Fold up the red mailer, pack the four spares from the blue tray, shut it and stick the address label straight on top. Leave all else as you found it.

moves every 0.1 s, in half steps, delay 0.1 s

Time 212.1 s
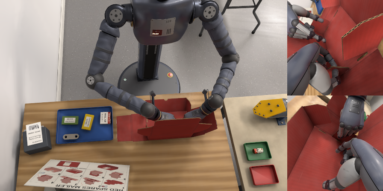C566 R542826353500600499599500490056t515498624i515595626m506543573r490540565l479539559e450784392 L577836352503593464599501512000t517465605i520450606m506454560r490457556l478458551e635800437

R502508491502500501500 L501504493500500500500
R508520491500494503500
L501508493500500503500
L502508501
hold
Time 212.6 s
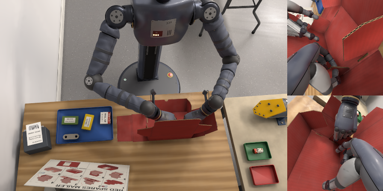C566 R542822352502600500599498487057t515498624i515596625m506543574r490540566l478539560e449783392 L577836350503593464599502512000t517464606i520450607m507454562r490457556l478458551e636800437

R498500499
R496488499503506497500 L502522504503500500500
R492466504502514491500 L504540511506500500500
R481460510502530486500 L505546512
R473468514504546480500 L505546512507502498500
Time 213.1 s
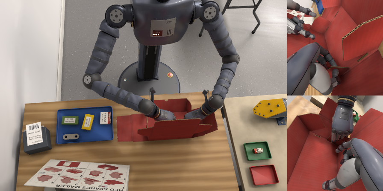C566 R541818353505600500598495482057t515498624i515596625m506543574r490540566l478539560e446782393 L577836351502593464599502512000t516464606i519450607m506454561r490457556l478458551e636800437

R470474517505554473500
R469476518506556471500
R468478520506556471500
R468478520506558471500
R469478521506558471500
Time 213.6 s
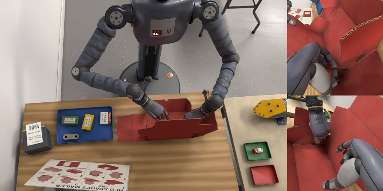C566 R533810359528596496575475438057t515498624i515596625m506543574r490540566l478539560e430787408 L577837351503593464599501511000t515464606i520450607m506454560r490457556l478458551e636800437

R470480519506558471500
R480486512504540480500
R495496503502518491500
hold
R505504494
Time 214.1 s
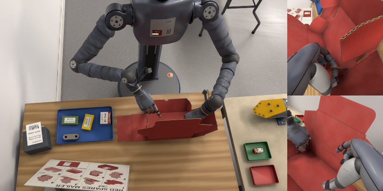C566 R526804363544588484538466414057t515498624i515596625m506543574r490540566l478539560e426795423 L577837351503593464599501512000t515464606i520450607m506454560r490457556l478458551e636800437

hold
hold
hold
R504504493
R505506491
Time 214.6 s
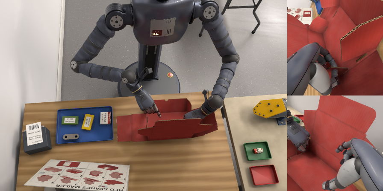C566 R527805363544589484538466414057t515498624i515596625m506543574r490540566l478539560e426796423 L577837351503593464599501512000t515464606i519450607m506454560r490457556l478458551e636800437

R505504494
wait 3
Rt500498500i500503499m500501502
Rt500489498i502513495m499507517r500500506l501499503
Rt499478492i504521491m498534538r498513533l500502522
Rt501472486i505527485m498564537r495554548l496528543
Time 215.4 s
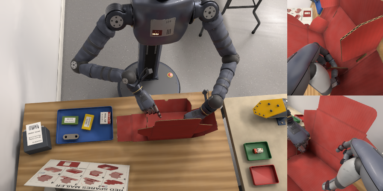C566 R527805363544589484538466414063t515495624i515600624m506544578r490540567l478539560e426796422 L577837351503593464599501512000t515464606i519450607m506454560r490457556l478458551e636800437

Rt500477485i504519488m499576517r496579535l490569534
Rt498487489i503514490m500554499r498577507l488580506
Rt500495494r502544491l494560482
Rt500498497m500511495r502519491l500526481
hold
